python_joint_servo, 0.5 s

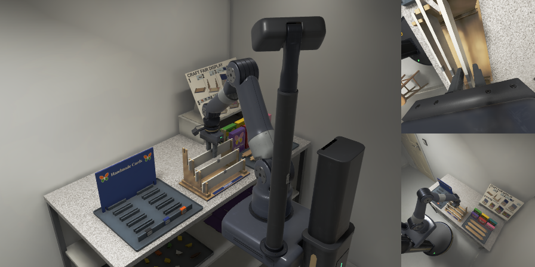R joints 18 41 89 0 50 -107, 494 -137 934, 0 1 -100, 100 -1 0, 24. Torso joints 548. Base. Camera -537 931 1821, 64 -62 -46, -70 -71 -2
arm.servo_j([0.308, 0.719, 1.549, 0.007, 0.878, -1.873])
arm.gripper.move(0.024)
torso.move(0.548)
base.move(0.000, 0.000, 0.000)

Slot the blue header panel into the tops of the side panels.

arm.servo_j([0.307, 0.657, 1.530, 0.006, 0.960, -1.871])
base.move(0.000, 0.000, -0.001)
